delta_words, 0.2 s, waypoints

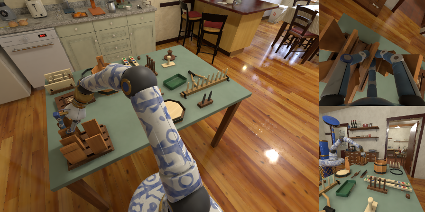R -429 586 413, -53 79 -31, -49 2 87, 11, tips 0 -15 147, 13 8 146, -9 6 147. Base. Camera 730, 0 72 69, 100 0 0

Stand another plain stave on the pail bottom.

R up 1 close 8t500524485i475485481m524485479 B500500500
